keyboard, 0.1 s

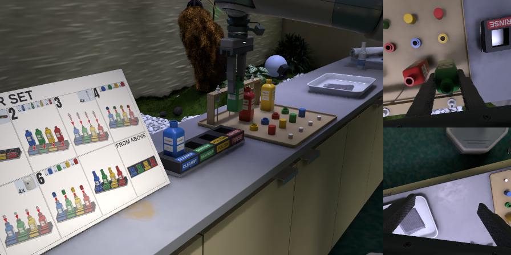R 666 149 1607, 0 100 0, -86 0 -52, 128. L 148 322 1355, 0 100 0, -61 0 -79, 42. Base. Camera 458, 0 32 95, 100 -1 0

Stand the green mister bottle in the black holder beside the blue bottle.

L> a2 r18 s2 x10
